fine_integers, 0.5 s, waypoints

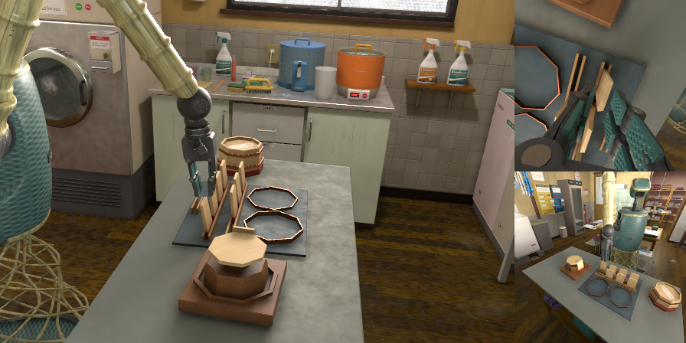R 612 -231 148, 11 -4 -99, -94 33 -11, 24. Camera 428 -1408 724, 25 88 -40, 97 -25 4
61220,-23076,14831,-17727,25117,-1469,2426

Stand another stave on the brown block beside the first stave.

60567,-22878,12176,-17205,24863,-2167,2425
